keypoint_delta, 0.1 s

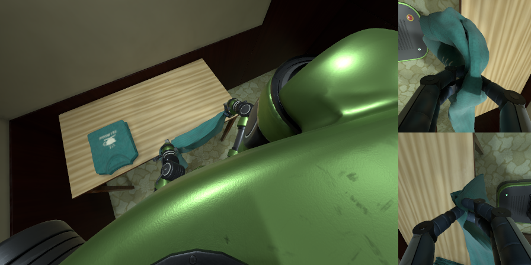R 172 745 436, -14 96 25, 45 29 -84, 0, tips 0 -8 144, 12 4 145, -12 5 145. L -162 735 193, -12 92 37, -39 -39 84, 5, tips 0 19 144, 12 -4 147, -12 -3 146. Base. Camera 975, -1 93 37, 100 1 0

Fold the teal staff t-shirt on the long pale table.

R495501503501500500501500500t500526484i500480488m500479488 L495501503503503495498499504t500472486i500522487m500521488 B536500501
